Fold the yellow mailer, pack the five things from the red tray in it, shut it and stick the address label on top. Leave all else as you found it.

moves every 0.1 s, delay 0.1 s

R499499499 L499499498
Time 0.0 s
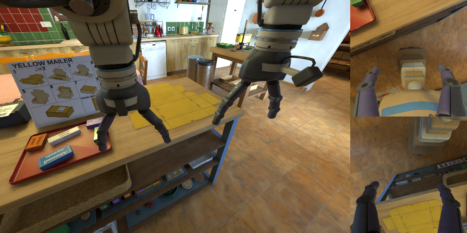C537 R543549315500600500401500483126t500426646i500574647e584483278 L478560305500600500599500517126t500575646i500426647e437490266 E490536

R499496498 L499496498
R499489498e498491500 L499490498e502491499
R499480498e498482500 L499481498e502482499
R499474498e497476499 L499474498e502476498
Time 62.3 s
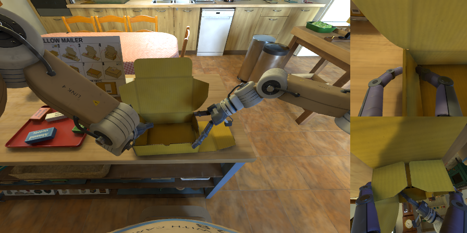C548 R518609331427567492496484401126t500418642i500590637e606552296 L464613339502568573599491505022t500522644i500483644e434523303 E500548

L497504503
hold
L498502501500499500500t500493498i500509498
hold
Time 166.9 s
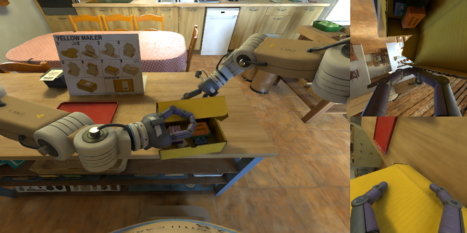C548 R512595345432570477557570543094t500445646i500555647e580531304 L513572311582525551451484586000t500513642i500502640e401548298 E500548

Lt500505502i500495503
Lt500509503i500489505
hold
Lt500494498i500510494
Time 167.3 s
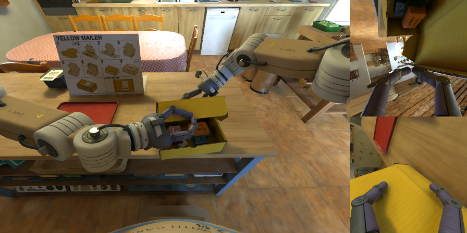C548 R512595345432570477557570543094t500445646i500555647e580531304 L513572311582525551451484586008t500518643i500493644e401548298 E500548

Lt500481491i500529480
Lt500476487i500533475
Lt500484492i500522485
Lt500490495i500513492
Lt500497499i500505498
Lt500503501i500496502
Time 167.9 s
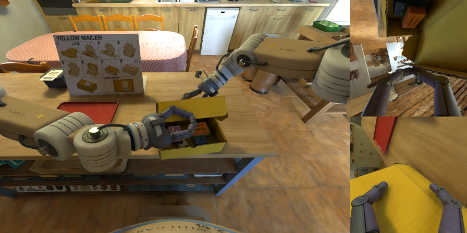C548 R512595345432570477557570543094t500445646i500555647e580531304 L513572311582525551451484586000t500513642i500502640e401548298 E500548

Rt500501500 Lt500509503i500489505
hold
Lt500495498i500509495
Lt500481491i500528481
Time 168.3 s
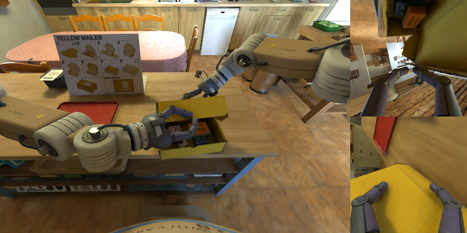C548 R512595345432570477557570543093t500445646i500555647e580531304 L513572311582525551451484586005t500517643i500495643e401548298 E500548

Lt500476488i500533476
Lt500484492i500522485
Lt500490495i500513492
Lt500497499i500505498
Lt500504501i500496502
Lt500509503i500489505
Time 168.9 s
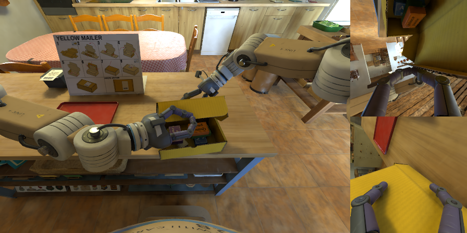C548 R512595345432570477557570543093t500445646i500555647e580531304 L513572311582525551451484586000t500514642i500501641e401548298 E500548

hold
Lt500495498i500510495
Lt500481491i500529481
L501493501493497495500t500476487i500533475
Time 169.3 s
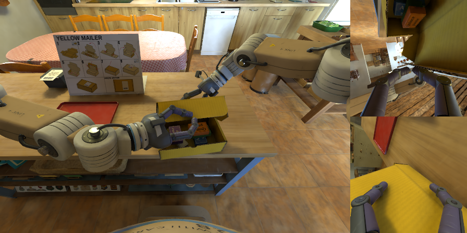C548 R512595345432570477557570543093t500445646i500555647e580531304 L513572312582525551451484586000t500513642i500502640e401548298 E500548

Rt500500501 L501484503483492488500t500481490i500524481
Re497501502 L501477505476490484500t500488494i500516489e509453505
L501476506475490483500t500495497i500508495e510445501
R508492505 L500479502478494486500t500501500i500499500e502456496
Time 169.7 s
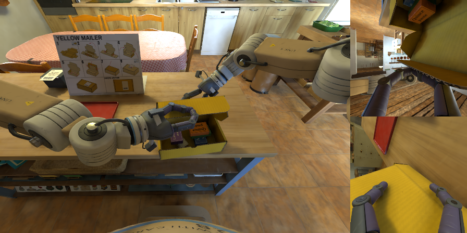C548 R512595345432570477557570543094t500445647i500555647e580531304 L513565314580524554441519579000t500513641i500502640e404533299 E500548

R520483516 L498484495483501490500t500508503i500491505
R536477522501501500500t500500499 L494493482496514499500t500509503i500489505
R548478519501502500500t500502499i500498500 L491501469511526508500t500504502i500494503
R552481512499506501500t500511499i500488500 L490512465525531514500t500488496i500515492
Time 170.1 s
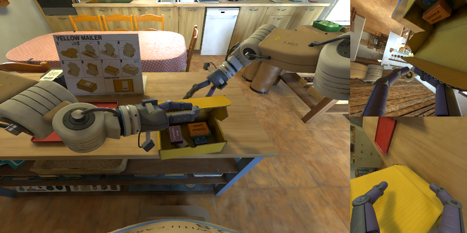C548 R526588353432570479558569543093t500445646i500555647e580528303 L512562307588526539455526585012t500522644i500493644e395529295 E500548

R548484505495510503500t500511500 L492521470533530518500t500475489i500531479
R541489498492516505500t500509500i500488500 L494529479539526519500t500475487i500532476e492511496
R534491492490523506500i500495500 L494535485543522519500t500484491i500521485e497513500
R528492487488527507500t500503500i500495500 L495538490545519519500t500490495i500513492e502516503
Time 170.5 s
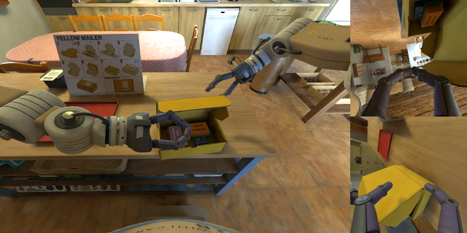C548 R541584355425565486560575527069t500457646i500542647e590527301 L509572299592534522486477596000t500513642i500503639e390534292 E500548

R527492486488528507500t500495500i500498500 L495540492545517520500t500497499i500504498
R527492486488529507500t500506500i500483498 L495543496546516522500t500504501i500496502
R526491486488528507500t500502500i500497500 L496544498545513522500t500508502i500489505
R524492487489527507500t500515498i500483497 L495542499542511521500t500507502
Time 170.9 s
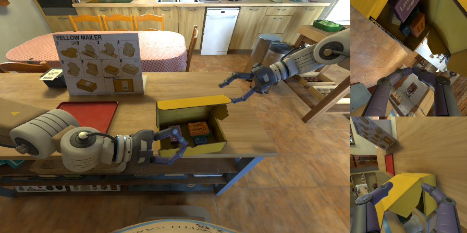C548 R552580350418557509556582489057t500459646i500533646e617533288 L506589297585545526521424562000t500516643i500500641e392541294 E500548

R521493489490525506500t500501500i500507501 L495538500538509519500t500497499i500504498
R516494487491522505500 L496534502533505517500t500482493i500524486e504560483
R508496477493518505500 L497530509524497513500t500473486i500534474
R501498468495513504500 L496525514514490508500t500480489i500526480
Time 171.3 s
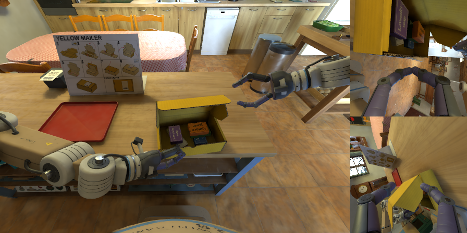C548 R561579344421552532538582458059t500462646i500537647e635541267 L505607299575549544549414514000t500513642i500503640e396570289 E500548

R497500472497507502500 L495515515507491504500t500487493i500517488
R495500483 L495505515t500493497i500509495
R495500493 L497499517t500500499i500501500
L497498516500499499500t500507502i500492504
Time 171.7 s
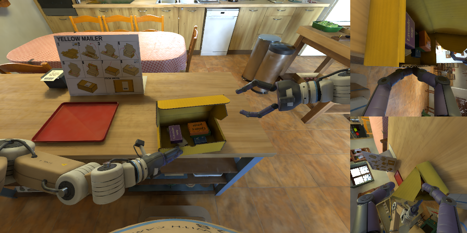C548 R560579337422552536533582453060t500461646i500538647e638542261 L503611306569549553551415512000t500514642i500502640e396578285 E500548

L497498514t500509503i500489505
L495496509
L484491496499501500500t500509502i500486504
L470485485498503499500t500515502i500475503
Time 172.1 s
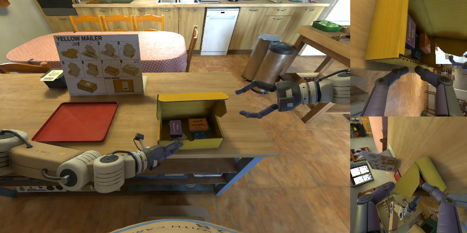C548 R559579337422552535533582453060t500461646i500538647e638542260 L500610309569549552551415513017t500523645i500490645e393572286 E500548

L456481486497507497500t500518501i500470501e450458480
R499498498500500500500 L447479493494510496500i500477500
L445478498492510496500t500506500
L450478502492508497500t500501500i500496500
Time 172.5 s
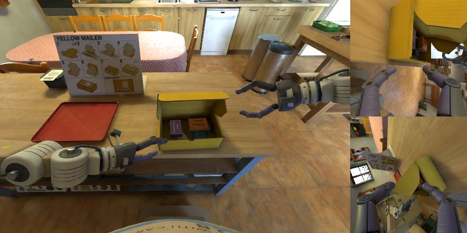C548 R560578337422552535533582453060t500461646i500538647e638542260 L481601306577549541548413513062t500541646i500461647e372553274 E500548

L461475511491503497500i500499500
L473472522490497497500t500499500
L487470535488492496500
L497468544487489495500i500501500
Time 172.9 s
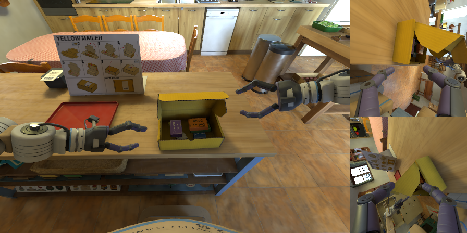C548 R560579337422552535533582453060t500461646i500538647e639542260 L470592312579550536544413523063t500540646i500460647e365544264 E500548

Re499501501 L504468548486487495500t500499500e515479527
L505470545487487495500e517478526
L504478531491491496500e512487518
L502487516495495498500e507493510
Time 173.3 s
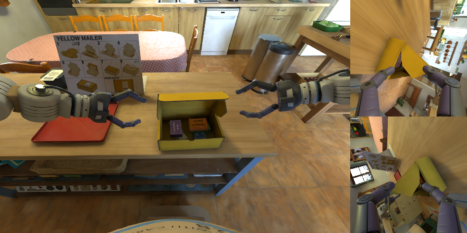C548 R560579337422552535533582453060t500461646i500538647e638542260 L471580331576551540532417546062t500539646i500461647e370535272 E500548

L500494504
L499497500500499500500
hold
hold
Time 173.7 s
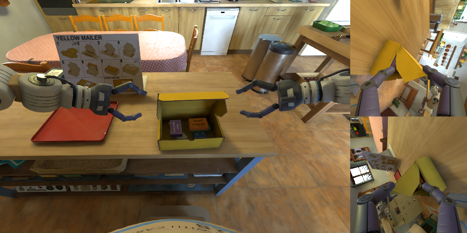C548 R560578337422552535533582453060t500461646i500538647e638542260 L471578334575552540530418549062t500539646i500461647e371533275 E500548

R499499499
hold
R499499500
R499499500
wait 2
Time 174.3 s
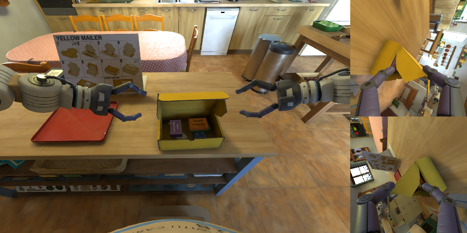C548 R559578337422552535533582453060t500461646i500538647e638542260 L471578334575552541530418549062t500539646i500461647e371533275 E500548

R496498499 L502499499
R483498501500499500500 L514498501500499500500
R469497504500498500500 L527497502500498500500
R464497505500498500500 L532497503501498500500
R467496504 L529497503
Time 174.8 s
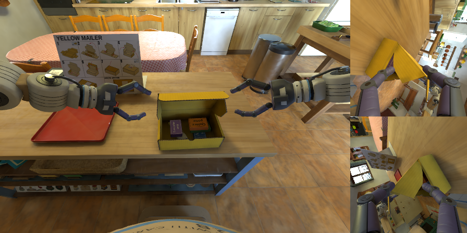C548 R551578338421552533534582454060t500461646i500538647e635543268 L478578335575552541529418550062t500539646i500461647e377533282 E500548

R476497500 L520497501500499500500
R485498497 L512498498
R490498496500500500500 L509498498
R492499496501499501500 L508500497501500499500
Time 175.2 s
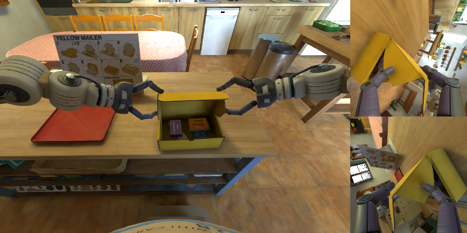C548 R543578339421552533535582454061t500461646i500539647e633543271 L486578335574552542529418550062t500539646i500461647e382532286 E500548

R495506490509495503500 L505506491509505498500
R500514482518491505500i500498500 L501514482518509497500i500502499
R502518479522488506500 L499519479523512497500
R502520480523486506500i500499499 L499521480524514497500e487536485
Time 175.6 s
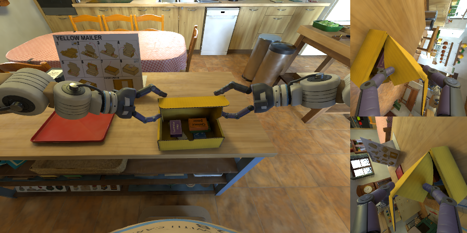C548 R541581334416543534534589471061t500461646i500539647e636548265 L488581331579544544531411534061t500539646i500462646e379542283 E500548

R502523483523484505500 L499522483523516498500i500501500
R502522486521485503500 L499522486521516499500
R501515491513490502500i500499500 L499514491514511499500t500499500i500501501
L499505495i500501501
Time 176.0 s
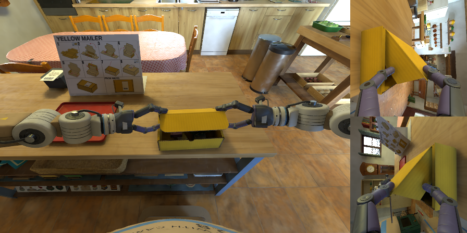C548 R542590329409530527532595503062t500460646i500539646e636553262 L488590325587531538533406502061t500540646i500462646e376551280 E500548

Rt500501500
Rt500502500i500499501
hold
hold
R518494503501497498500t500489499i500513500 Lt500498500
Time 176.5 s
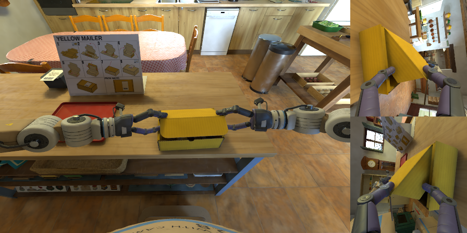C548 R542591328408529525531595508061t500460646i500538647e636554262 L488591324589529536532405496061t500540646i500462647e376552279 E500548

R534490508502494495500t500481499i500521500
R530492518504488489500i500520499
R514499526505481483500t500494500i500508499
R504501532506478480500i500500499
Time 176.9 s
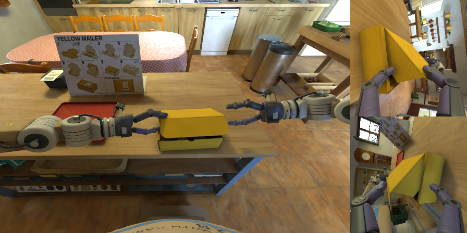C548 R553590334409541512542589519098t500443646i500558646e633548270 L488591324589529536532405496060t500539646i500462647e376552280 E500548

R501501531506477478500t500502500i500497500e447457566
R501501530506477477500t500501500e433447562 Lt500498500i500499500
R501500531507478477500e420450553
R493500529507481480500e422467541
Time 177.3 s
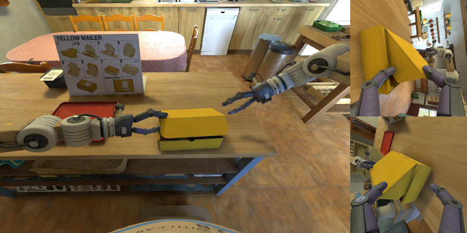C548 R554593346425565489556572541094t500444646i500555646e609531294 L488591324589529536532405496060t500539646i500462647e376552279 E500548

R480501523506484484500e430486529
R462502513503490489500e444498520
R448502505502497495500e460504511
R442502499e471505507
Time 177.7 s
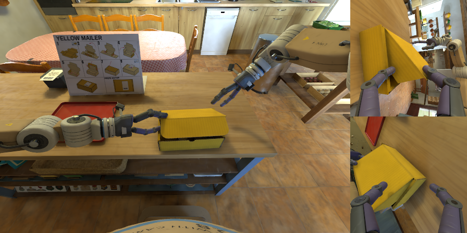C548 R541594353438576481559561553094t500444646i500555646e587527302 L488591324589528536532405496060t500539646i500462647e376552279 E500548

R442501495 Li500498500
R446500494
R450501493 L498498499t500499500i500506500
R461503490500499501500 L481492497497499499500i500512500
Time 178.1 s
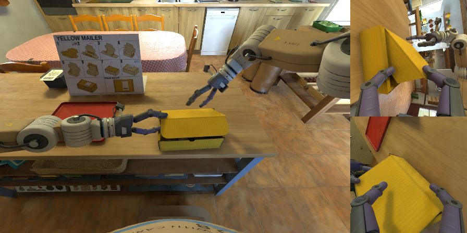C548 R518595351438576482559561553094t500444646i500555646e577529304 L488591324589529536532405496060t500539646i500462647e376552279 E500548

R475504488 L466484495493498497500
R488503491 L472480492481496493500t500500499i500512500
L487480490468493489500t500500499i500512500
R501500498500501501500 L499481491460491487500t500494499i500507498
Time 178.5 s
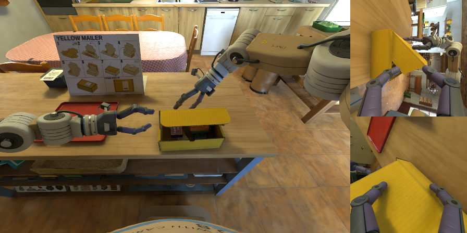C548 R511597349438576481558561554094t500444646i500555646e575530304 L478584321589529534523405522045t500539646i500477647e369547269 E500548

L502481490458491486500t500479496i500523490e499489499
L502480490458491486500t500491501i500504500
R501498498500501500500 L502481489458491486500t500498502i500499503
Rt500501501 L502481489458490486500t500499502i500496504
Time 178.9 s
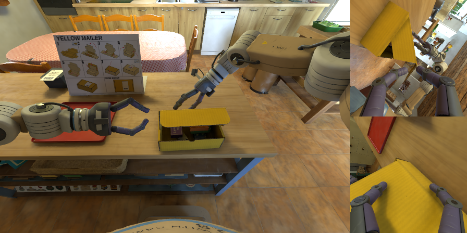C548 R511597348437575482558562553094t500444646i500555646e576530304 L478577317591530528499433574023t500527646i500487645e367543268 E500548

L503481489457490486500i500502501
L504481490459491486500t500495500
L505482491460491487500t500495500i500504500
R501499498 L512485492466491489500t500495500i500504500e502494506
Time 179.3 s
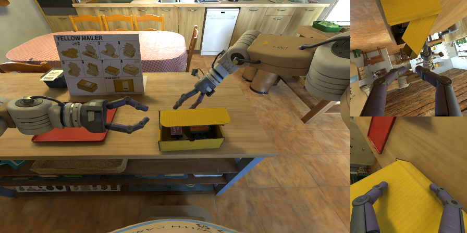C548 R511597349437575482559562552094t500445647i500555646e576530304 L479570314593527524479488597016t500522646i500489646e366542266 E500548

L521488494474491491500t500495500i500504501
Rt500500499 L533492499484492494500t500495500i500504500
L542494501492492497500t500495500i500505500
L547497503498492499500t500495500
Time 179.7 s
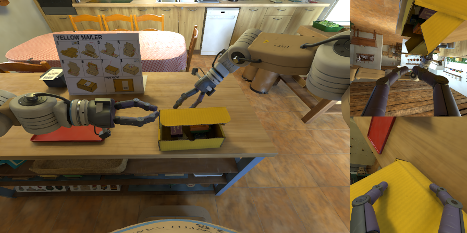C548 R511596348437575482559562552093t500445646i500555646e576529304 L489566313593526527469515594006t500516646i500493647e370540272 E500548

L545499503500492499500t500495500
L540502502501492500500t500495500
L534505502501491500500t500495500
L527509502501490500500t500495500
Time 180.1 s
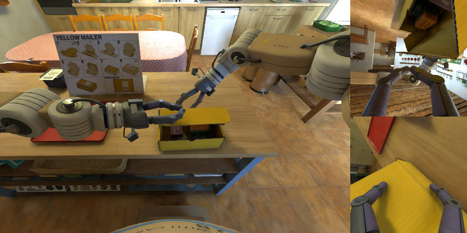C548 R510596348437575482559562552094t500445646i500555646e576529304 L507567315589525538458516589000t500510646i500495647e388543291 E500548

L521510502500490500500t500496498i500507497
L513508501500493500500t500496498i500507497
L507503499500496500500
L503501499
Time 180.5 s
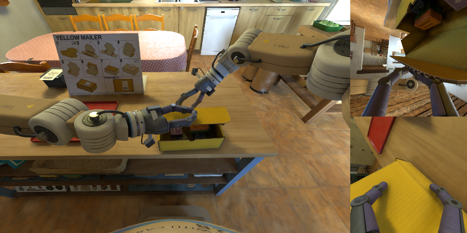C548 R510596348437575482559562552094t500445646i500555646e576529304 L513570316585525547449517584000t500508646i500495647e397548296 E500548

hold
Rt500500501
L500499498
hold
Li500505498
R501499497 Lt500497499
R501499496
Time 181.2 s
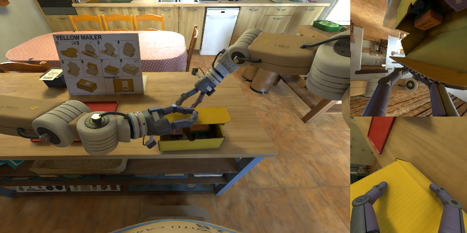C548 R511596348437575482559562552094t500445646i500555646e576529304 L513571316585525547448516584000t500508646i500495647e397548296 E500548

Lt500497498
hold
Rt500500499
Li500504498
R501499498500499500500 L501501498504500502500t500497499
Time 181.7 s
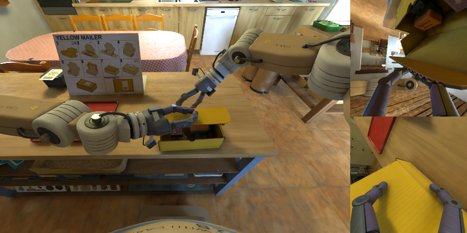C548 R511596348437575482559562552094t500444646i500555646e577529304 L513571316585525547448516584000t500509646i500496647e397548296 E500548

R500499497 L501505495511502506500
R500499497500499500500t500501500 L501511492520505511500
L500517491529508517500e500521495
R500499497501499500500 L500521492535510520500e500525493
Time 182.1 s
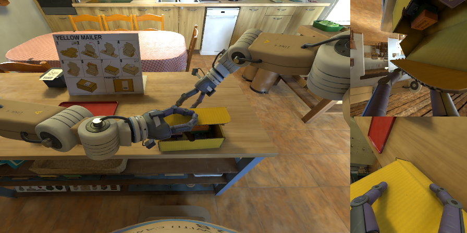C548 R511596348437575481558562552094t500445645i500555646e576529304 L514574314584525548452494587000t500509646i500496647e398554295 E500548

R500499497502499499500 L499524494537511521500t500487493i500519489e499529490
R500500497503498499500 L499525497536510520500t500477486i500533477e498528490
R500499497504497498500 L498525500535510520500t500472482i500539469
R500500497504497498500 L498522502531509518500
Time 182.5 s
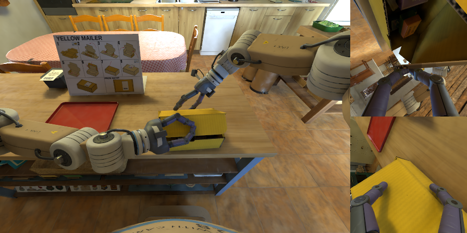C548 R511597347438576482558560556093t500445646i500555646e576529304 L513584312584525548475439575000t500507645i500497646e397565292 E500548

R500500497503498498500 L498516503524507514500
R500500497502498498500 L498512504519505511500t500473483i500539470
L498511505516504509500
R500499497501499499500i500498501 L499508504512503507500
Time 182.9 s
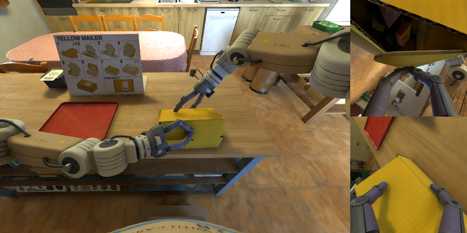C548 R510597347441579483557556560095t500445646i500556646e575528304 L513591313585525547496415552000t500506644i500497646e397569290 E500548

R501499497i500497501 L499505503506501504500
hold
Ri500495501
hold
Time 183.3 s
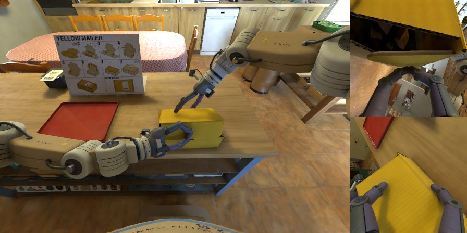C548 R511597347442580483557554561096t500445646i500557646e576527304 L513592314585525547501410545000t500506644i500497646e397569290 E500548

R500500497500501500500i500494501 L500501503501499501500
R500500497501502498500 L499501504502500501500
R500500497501503497500 L499502504502501501500t500476485i500536473
R499500497501503497500i500494500 L498503505502501502500t500482489i500529481
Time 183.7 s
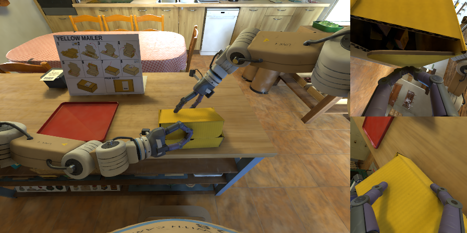C548 R511598347442580485558553562095t500445646i500557647e576527304 L513593314585525547502410543000t500506644i500496646e397570290 E500548

R499500497501502498500i500494500 L498503505502500502500t500488493i500520488
Ri500494500 Lt500495497i500511494
Lt500501500i500501499
Ri500494501 Lt500501499
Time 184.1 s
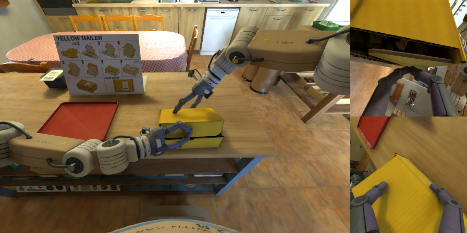C548 R510598347444582488561550561094t500445646i500556646e577526304 L512594315585525546504409540000t500508644i500496646e396569290 E500548

Lt500496498i500508496
R500499496500500499500i500493501 L499502501500500501500t500485491i500524485
R500500495503499497500 L499508499502500502500t500476484i500535472
R500501495505498496500 L499513498504500503500t500478485i500532475
